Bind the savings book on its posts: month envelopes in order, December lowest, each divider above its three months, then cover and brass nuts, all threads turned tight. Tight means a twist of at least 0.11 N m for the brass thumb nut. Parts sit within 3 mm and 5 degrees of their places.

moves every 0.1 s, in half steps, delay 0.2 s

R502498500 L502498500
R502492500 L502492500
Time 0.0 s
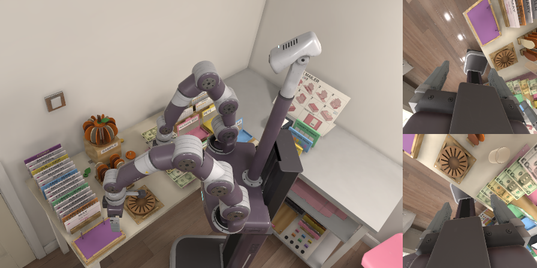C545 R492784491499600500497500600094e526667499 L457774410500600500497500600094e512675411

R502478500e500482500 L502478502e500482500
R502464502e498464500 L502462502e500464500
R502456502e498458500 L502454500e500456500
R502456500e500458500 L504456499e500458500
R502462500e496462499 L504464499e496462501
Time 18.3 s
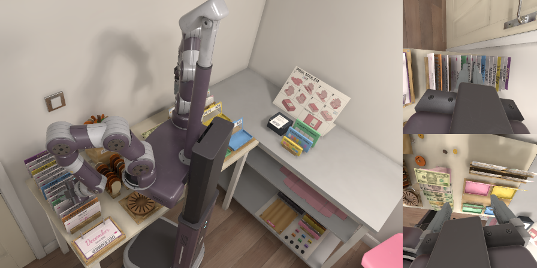C545 R508762597500600501544499590094e512652553 L391797448435575514452446569012e414687438

L492518560492500455500
L494522553492502455500
L492524547494502454500
L484524544491502453500
L476524537489502457500
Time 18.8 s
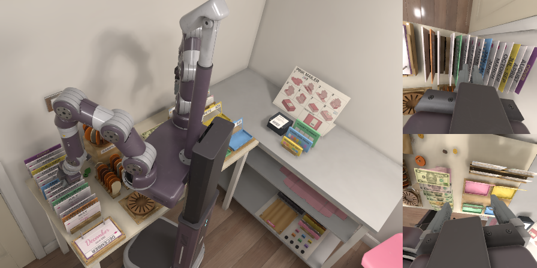C545 R508762597500600500544500590094e512652554 L388803465472596507434475571012e415679458

L475518527491500466500
L480510516494500477500
L489504506497500487500
hold
L502498499
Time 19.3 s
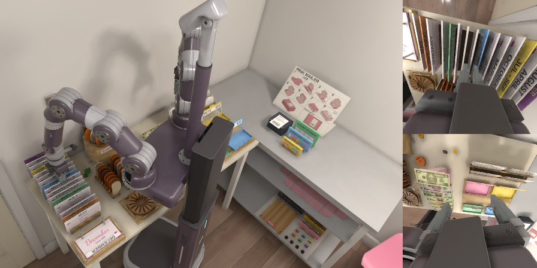C545 R508762597500600500544500590094e512652554 L382807472500600500431500572012e409686463

hold
hold
hold
hold
L502498496
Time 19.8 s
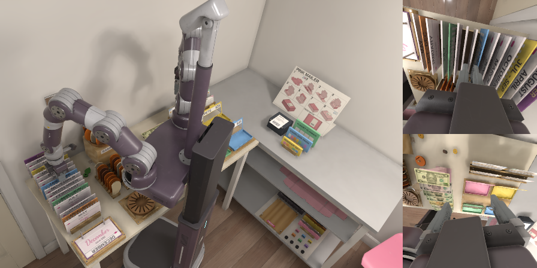C545 R508762597500600500544500590094e512652554 L382807472500600500431500572012e409686464

hold
hold
hold
L503516500
L503534500
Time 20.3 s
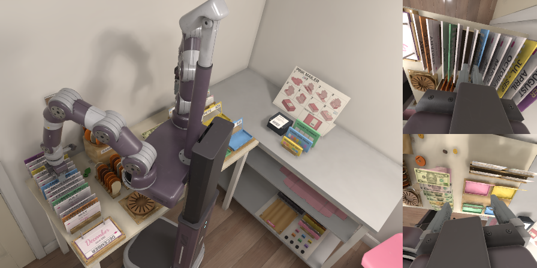C545 R508762597500600500544500590094e512652554 L382807472500600500431500572012e409686463

L503536500
L502528499
L503518498
L503510498500500500488
L502506499
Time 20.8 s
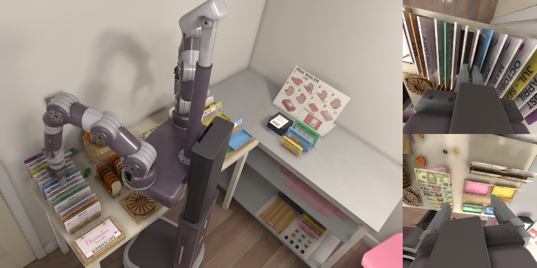C545 R508762597500600500544500590094e512652554 L382815472500600500431500572012e406693465

L502504499
hold
hold
L502488499
L502468499
L502444499
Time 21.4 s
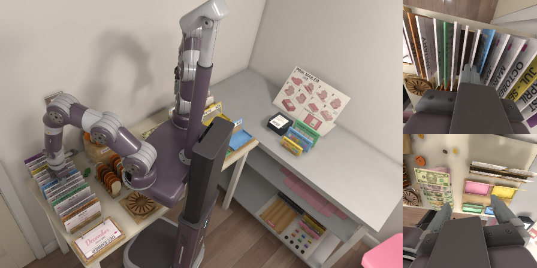C545 R508762597500600500544500590094e512652554 L382815472500600500431500572003e406692465

L503428498
L503420498
L500418497501500502500
L496428498502500506500
L494442499503500510500
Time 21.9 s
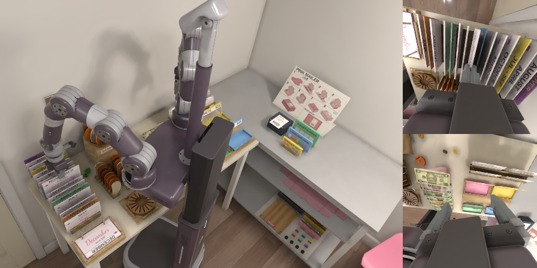C545 R508762597500600500544500590094e512652554 L382798472499600500431499572003e414677462

L498452497506500518500
L499456493508500527500
L504460486509500531500
L505462481508500532500
L503468475507498535500
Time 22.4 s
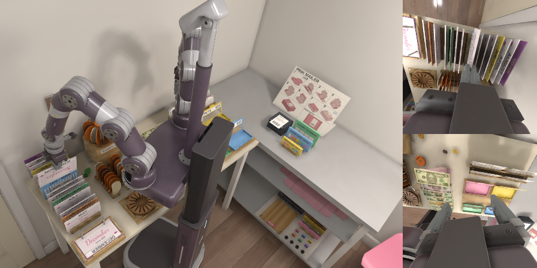C545 R508762597500600500544500590094e512652554 L381784472482598506433483572003e426666457

L502476470507498535500
L500484462506500536500
L501492456503500536500
L504500451503498536500
L507506448504498538500
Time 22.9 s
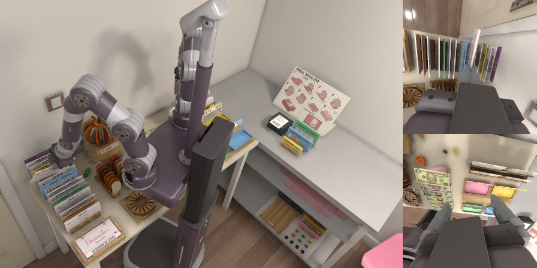C545 R508762597500600500544500590094e512652554 L382777464451586512443457570003e432662451

L514516443506498536500
L518522440506500536500
Re500498500 L525532435509502537500e458596405
L533540433513502536500
L544544440521504529500
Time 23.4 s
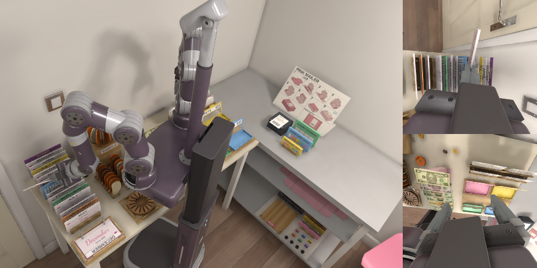C545 R508762597500600500544500590094e512651554 L385781449425564516461437567003e423679435

L550546450526508523500
L555546464529512518500
L560542476530516512500
L562540484529518505500
L563540486530520499500
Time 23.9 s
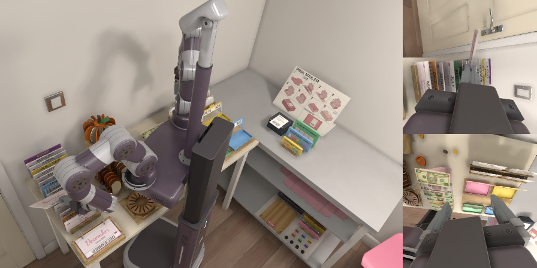C545 R508762596500600500544500590094e512651554 L398794435414540533482417552003e436709394

L567542485529522495500
L571546480529522492500
L574550472527522492500
L577552462524520491500
L574554452520516489500
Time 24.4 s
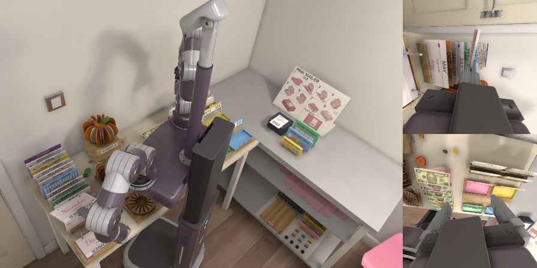C545 R508762596500600500544500590094e512651554 L417806431423526558489405529003e461727376

L566552445514514492500
L547542450509510495500
L530530461
L513516477500502497500
L503504490
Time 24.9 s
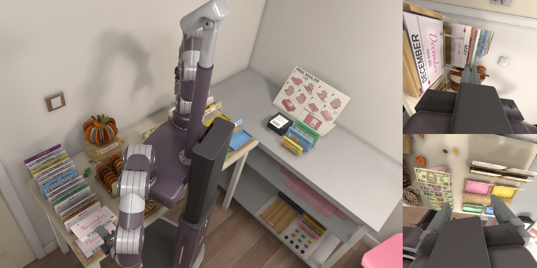C545 R509762596500600500544500590094e512651554 L434819418432520571487402515003e475740372

hold
hold
hold
hold
L497498502
hold
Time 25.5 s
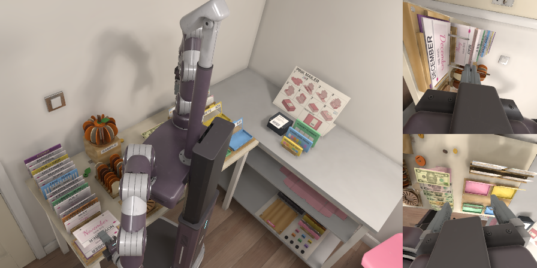C545 R509762596500600501544500590094e512651554 L435820416432521571486402515003e475740372

hold
hold
L499502498
L500506500
L500510500
L500510500
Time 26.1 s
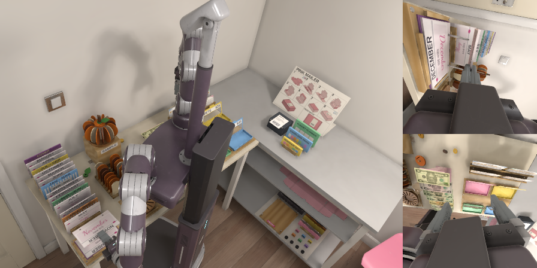C545 R509762596500600501544500590094e512651554 L435820416432521571486402515003e475740372

L498510501
L500510503
L500510503
L500510500
L500510500
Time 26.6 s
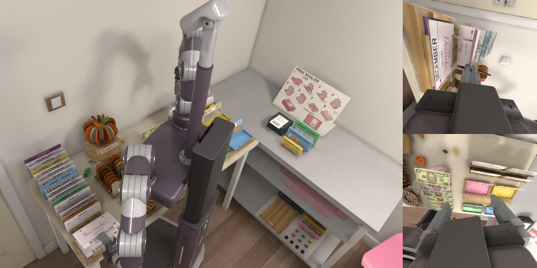C545 R509762596500600501544500590094e512651554 L435823416432520571486402515003e475743373

L500512500
L498512501
L498510501
L501510502
L501510502
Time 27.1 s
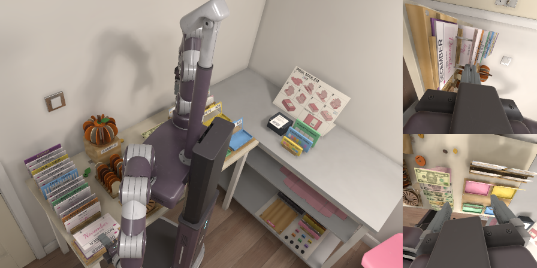C545 R509762596500600500544500590094e512651554 L435826416432520571487402515003e475747373

L500510500
L498510501
L498510501
L500510500
L500510500
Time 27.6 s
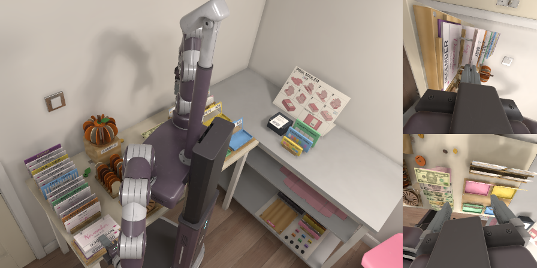C545 R509762596500600500544500590094e512651554 L435829416432520571486402515003e475750374

L501510502
L500510503
L498510501
L500510500
L500510500
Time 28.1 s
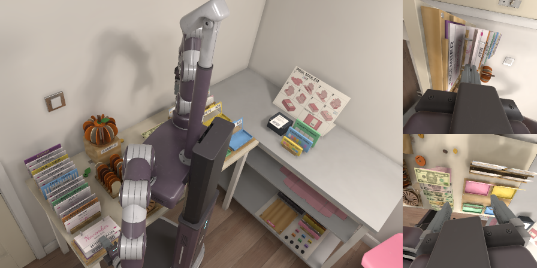C545 R509762596500600500544500590094e512651554 L435833416432521571486402515003e475753375

L498512501
L498510501
L500510500
L501510502
L500510503500500500510
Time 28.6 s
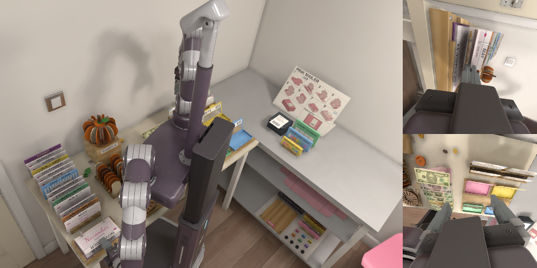C545 R509762596500600500544500590094e512651554 L435836416432520571486402515003e475756376

L498506501500500500509
hold
hold
hold
hold
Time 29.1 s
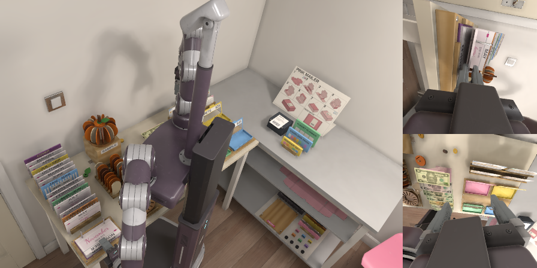C545 R509762596500600501544500590094e512651554 L435838416432520571487402515012e475757376

hold
hold
L501500502
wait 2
L508496494
L516494485
L519494479
L518490484
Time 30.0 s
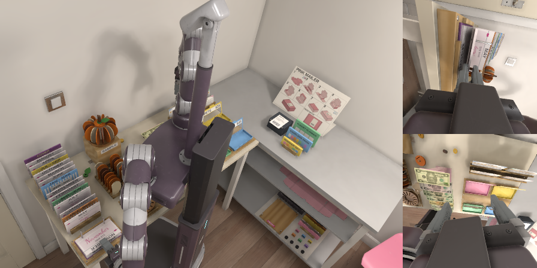C545 R508762596500600500544500590094e512651554 L437837414432520571486402515012e477757376

L500474503497498500500
L475456527494498499500
L449436545490494500500
L429420551484488502500
L413414548475484504500
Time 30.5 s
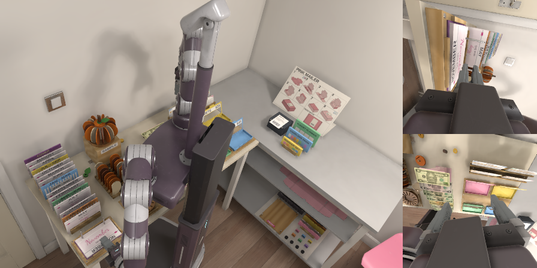C545 R509762596500600501544500590094e512651554 L434828417430524568486403519012e475746374

L406418539469480506500
L410426528465476507500
L414436520462474504500
L418444516462476500500
L424450517459478494500
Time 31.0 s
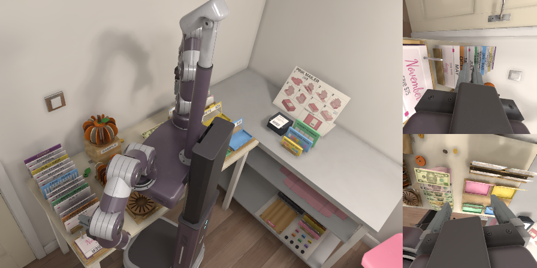C545 R508762596500600501544499590094e512651554 L409807427419538544483412544012e450720381

L428456529462480484500
L433462548466484476500
L440468573472492468500
L449476594480496462500
L461486602489498457500
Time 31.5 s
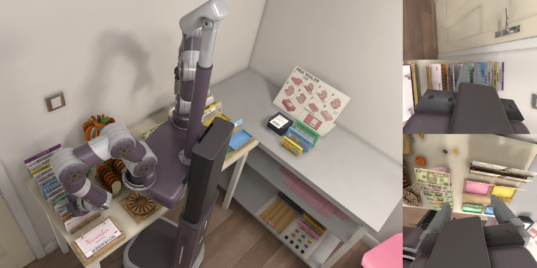C545 R508762597500600501544499590094e512651554 L390797438424563516461436566012e419693421

L470496600495500455500
L476504595497502454500
L478510589497502454500
L479512583494502454500
L475514578494502454500
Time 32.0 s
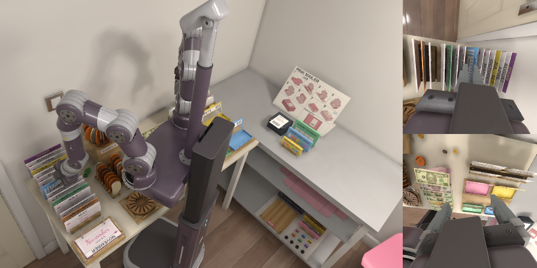C545 R508762597500600500544500590094e512651554 L381796465456589511439462570012e419677456

L464514574491502453500
L454512567488502456500
L453508553490502467500
L460504534493500478500
L480500513
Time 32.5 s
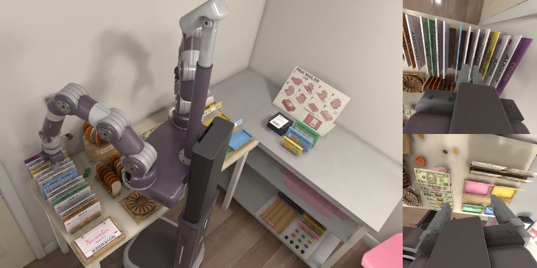C545 R508762597500600500544500590094e512651554 L371800485495600502431495572012e411685468

L497500500
L502498496
hold
L500502497
L498518497
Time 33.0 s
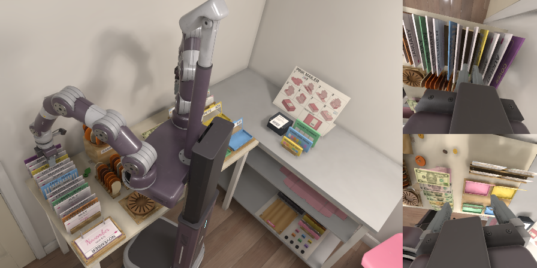C545 R508762597500600500544500590094e512651554 L368800487499600500431499572012e409689470

L496532495
L499534496
L502528496500500500500
L502518496
L500510497500500500488
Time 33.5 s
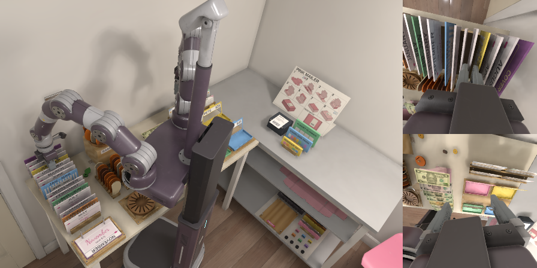C545 R508762597500600500544500590094e512651554 L367807486500600500431500572012e406694470

L502506499
L502502499
L502502499
hold
hold
hold
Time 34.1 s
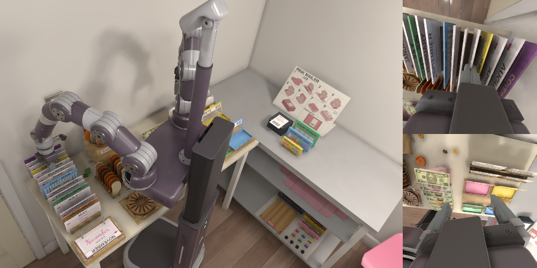C545 R508762597500600500544500590094e512651554 L367809486500600500431500572003e406696471

hold
L502486499
L503466498
L503444498501500502500
L502428496
L503420495504500502500
L503418495505500503500
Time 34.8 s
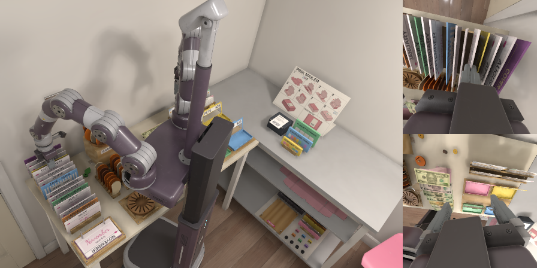C545 R508762597500600500544500590094e512651554 L368800486499600500431499572003e410687469

L502430496506500508500
L499444496506500513500
L503458488508500519500
L509466480507500525500
L518466471508500529500
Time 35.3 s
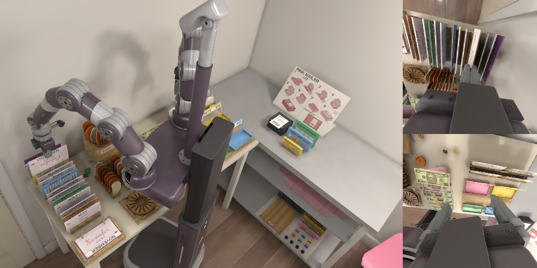C545 R508762597500600500544500590094e512651554 L368782485490599505432489572003e419673464

L523466464508498532500e547454473
L523474459507498535500e544462475
L522482457507500535500e536474474
L520490451506500533500
L518496445505498535500
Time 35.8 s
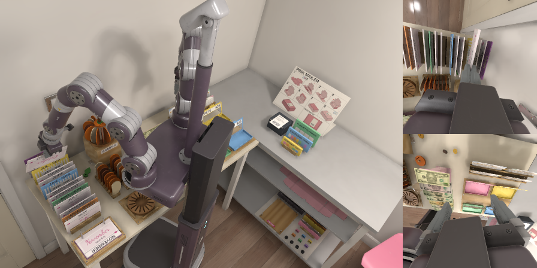C545 R508762597500600500544500590094e512651554 L373774477461591513438464570003e431662457

L520504441506498536500
L524510437506498536500
L529520434506498536500
L531528430506498536500
L537536427509500537500
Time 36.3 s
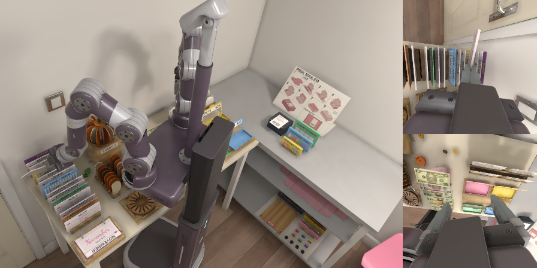C545 R508762597500600500544500590094e512651554 L378775463436575517452443567003e432665450

L544544427510502533500
L549550433517504528500
L554552439523506523500
L561550452528510516500
L567550465529514510500
